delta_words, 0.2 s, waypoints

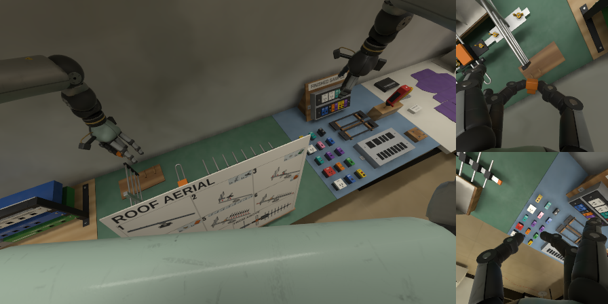R 438 433 537, 0 100 0, 45 0 89, 27, tips 0 -23 145, 23 93 137, 0 21 146, -23 102 129. L -421 564 339, 2 98 -21, -97 7 22, 13, tips 0 16 144, 23 -81 144, 0 -14 146, -23 -78 145. Base. Camera 849, 0 85 52, 100 0 0

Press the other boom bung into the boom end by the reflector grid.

R right 0 open 1t500500500i500505496m500500500r500500500 L left 22 up 13 near 32 tipnear 1 cw 19 close 13t500470484i500503501m500544469r500500500 B500500500
